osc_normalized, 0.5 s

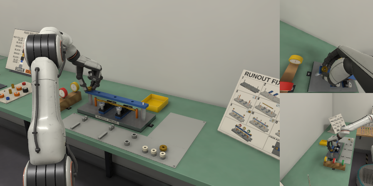R 660 359 103, 0 1 -100, 94 -34 0, 20, tips 19 46 176, 34 88 178, 8 86 177, -14 60 80, -31 60 72. Base. Camera -307 -487 651, 79 45 -42, 49 -87 0

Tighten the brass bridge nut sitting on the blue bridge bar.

[0.001, 0.000, 0.000, 0.005, 0.007, -0.300, 0.90, -0.032, -0.184, 0.074, 0.016, 0.094, 0.034, 0.000, 0.082, 0.042, 0.000, 0.000, 0.000, 0.000, 0.000, 0.000, 0.000, 0.000, 0.000]
